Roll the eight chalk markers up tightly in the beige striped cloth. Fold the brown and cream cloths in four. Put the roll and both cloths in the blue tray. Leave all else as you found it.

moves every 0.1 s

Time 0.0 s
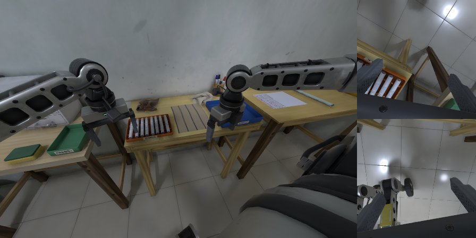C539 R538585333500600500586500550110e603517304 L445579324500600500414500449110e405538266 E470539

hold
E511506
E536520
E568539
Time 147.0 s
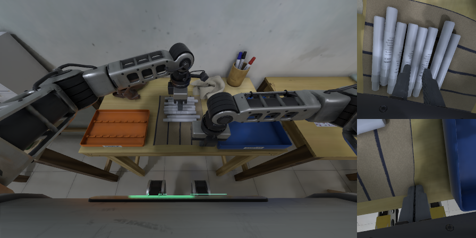C556 R522609294496600500600504499001e597550292 L501601334500600500499500400021e435550305 E500556

hold
hold
hold
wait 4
R500499500
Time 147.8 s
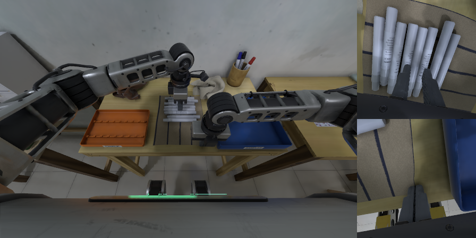C556 R522609294496600500600504499001e597550292 L501601334500600500499500400021e435550305 E500556

R500496500e500494503
R500493501e500493503
R500492501
R500492500
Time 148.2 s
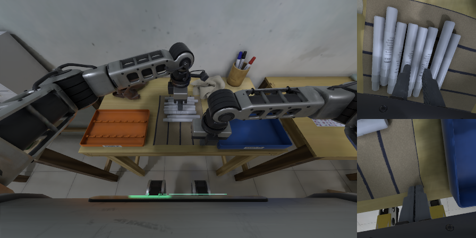C556 R522606295496600500600504499000e597548293 L501600334500600500499500400021e435549305 E500556

R500493501
hold
R500499500
hold
hold
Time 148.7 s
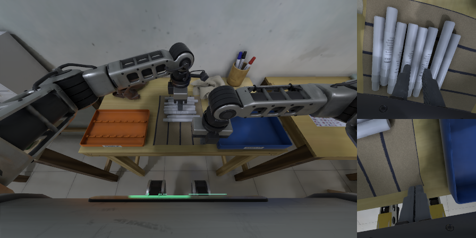C556 R522605295496600500600504499000e597547293 L501601334500600500499500400021e435550305 E500556

R499502500500500499540
R497503500500500499540
R496504500500500499535
R497504500500500499500
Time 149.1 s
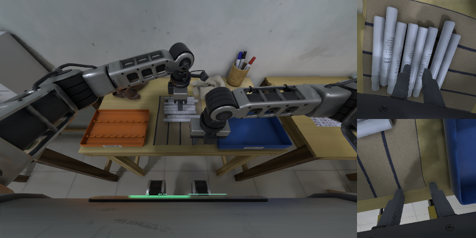C556 R521606295497600500600503499043e595548294 L501601334500600500499500400021e435550305 E500556

R498504500500500499500
R497504500500500499500
hold
hold
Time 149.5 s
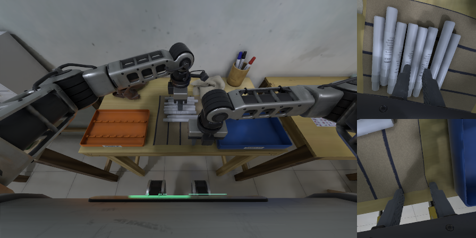C556 R520607295498600500600502499043e593549295 L501601334500600500499500400021e435550305 E500556

hold
R500501500
R499503500
R499504500
R499503500
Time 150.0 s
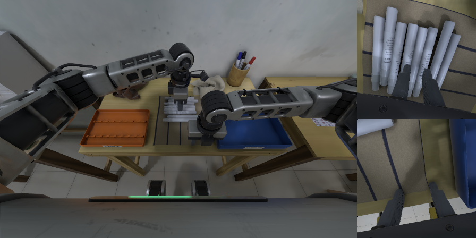C556 R520608295498600500600502499043e593549295 L501601334500600500499500400021e435550305 E500556

R499503500
hold
R500502500
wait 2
R499502500500500500497
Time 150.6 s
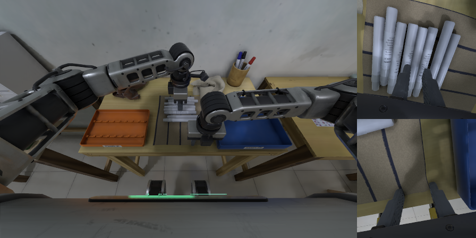C556 R520609295498600500600502499043e593549295 L501601334500600500499500400021e435550305 E500556

R498502500
R498502500500500500497
R498502500
R498502499500500500497
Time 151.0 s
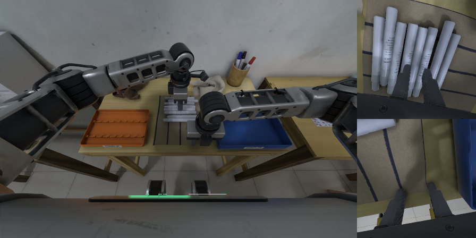C556 R519609295499600500600501499038e592550295 L501601334500600500499500400021e435550305 E500556

hold
R500502499499500501497
R500502500
R500502500500500500497
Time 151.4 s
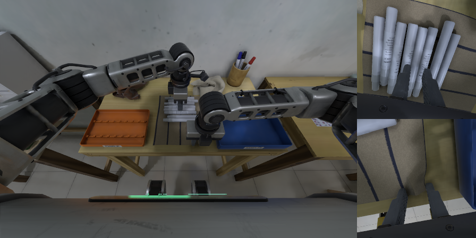C556 R519609295498600500600502499033e592550295 L501601334500600500499500400021e435550305 E500556

R500502500500500500500
hold
hold
hold
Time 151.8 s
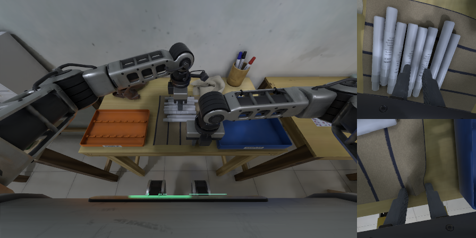C556 R519609295498600500600502499030e592550295 L501601334500600500499500400021e435550305 E500556

R499502499500500500497
R498502499
R497502499500500500497
R498502500
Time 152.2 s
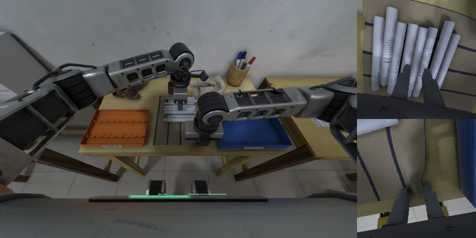C556 R518609295499600501600501499024e591550296 L501601334500600500499500400021e435550305 E500556

R499502500499500501497
hold
R499502500500500500497
hold
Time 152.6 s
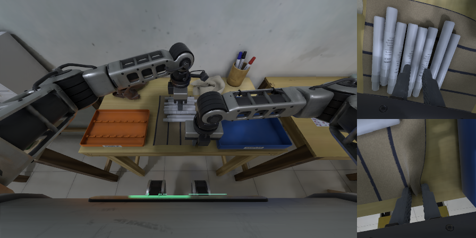C556 R518609295498600500600502499019e591550296 L501601334500600500499500400021e435550305 E500556

hold
hold
R499502499500500500497
R498502499
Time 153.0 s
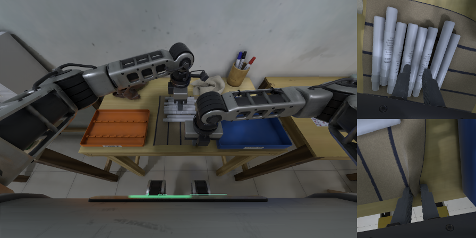C556 R517609295499600501600501499016e590550296 L501601334500600500499500400021e435550305 E500556

R498501499499500500497
R498501500
R498502500500500501497
hold
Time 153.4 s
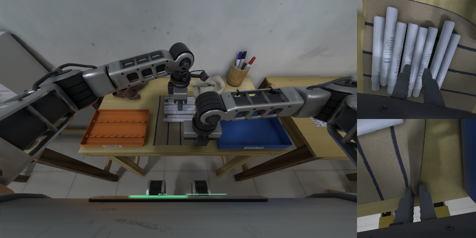C556 R517609295498600500600502499011e590550296 L501601334500600500499500400021e435550305 E500556

R500502499500500500497
hold
R501502500499500500503
hold
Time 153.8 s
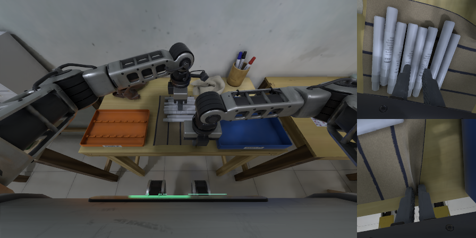C556 R517609295498600500600502500008e590550296 L501601334500600500499500400021e435550305 E500556

hold
hold
hold
hold
hold
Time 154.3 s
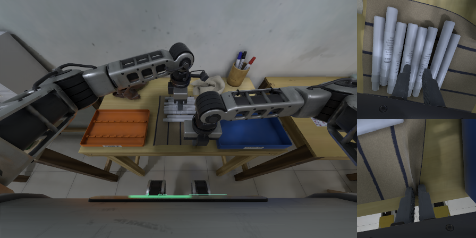C556 R517609295498600500600502500008e590550296 L501601334500600500499500400021e435550305 E500556

hold
hold
hold
R500502500500500500495
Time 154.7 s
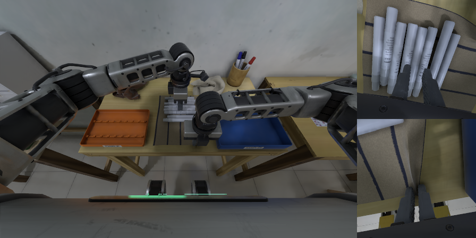C556 R517609295498600500600502500007e590550296 L501601334500600500499500400021e435550305 E500556

hold
hold
hold
hold
